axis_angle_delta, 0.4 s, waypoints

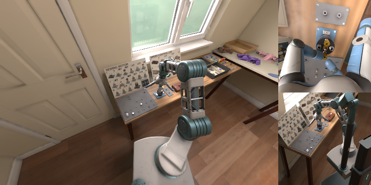R 610 -37 830, -1 0 -100, -98 18 1, 14, tips 0 -16 128, 124 0 139, 0 17 128, -124 0 138. Base. Head -1 50. Camera 17 162 1497, 64 -1 -77, -1 -100 0

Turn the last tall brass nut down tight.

position: 0.1 -0.1 -0.1; rotation: 0.00 -0.02 1.00 5.3; gripper: 1.4; thumb: 0.0 0.0 0.0; index: 0.0 0.0 0.0; middle: 0.0 0.0 0.0; ring: 0.1 0.0 0.0
base: 0.0 0.0 0.0
